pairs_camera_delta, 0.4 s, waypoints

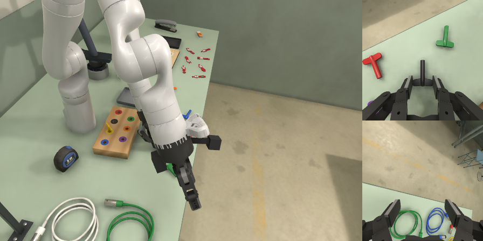R 23 160 560, 30 88 36, 14 33 -93, 85. L -77 71 897, 27 86 43, -65 49 -58, 41. Camera 717, 9 -70 -71

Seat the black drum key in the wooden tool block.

R: position x=+0 y=+0 z=+0 | L: position x=-12 y=-45 z=-32 rotation rx=+2.2 ry=-11.3 rz=+3.6 grip=-8
